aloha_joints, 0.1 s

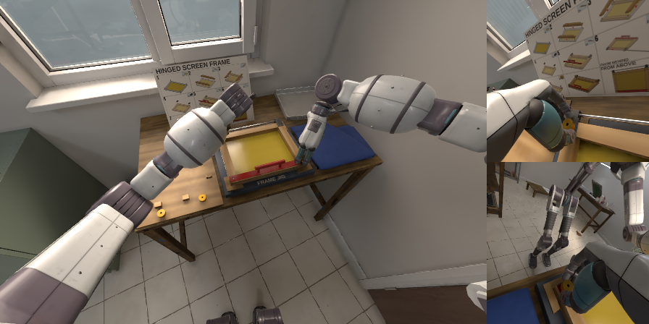R joints 89 58 -81 94 113 -89 -105, 588 -308 81, -1 0 -100, -74 67 0, 19, tips 22 39 152, 33 80 154, 9 78 154. L joints 68 12 -52 91 5 -112 88, 767 15 79, 1 -1 -100, -69 -72 0, 18, tips 22 -38 152, 33 -77 154, 9 -76 154. Torso joints 487. Base. Head -8 54. Camera 184 -10 642, 59 -8 -80, -13 -99 0
[1.182, 0.216, -0.916, 1.597, 0.086, -1.959, 1.531, 0.15, 0.022, -0.038, 0.152, 0.033, -0.077, 0.154, 0.009, -0.076, 0.154, 1.549, 1.012, -1.414, 1.644, 1.975, -1.558, -1.834, 0.16, 0.022, 0.039, 0.152, 0.033, 0.080, 0.154, 0.009, 0.078, 0.154, 0.487, 0.000, 0.000, 0.000, -0.134, 0.935]

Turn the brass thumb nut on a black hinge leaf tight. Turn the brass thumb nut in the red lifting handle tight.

[1.185, 0.240, -0.930, 1.620, 0.106, -1.920, 1.485, 0.03, 0.023, -0.056, 0.147, 0.032, -0.070, 0.151, 0.009, -0.066, 0.150, 1.546, 1.031, -1.412, 1.656, 1.988, -1.516, -1.781, 0.03, 0.023, 0.051, 0.149, 0.033, 0.074, 0.153, 0.009, 0.073, 0.152, 0.487, 0.000, 0.000, 0.000, -0.133, 0.935]
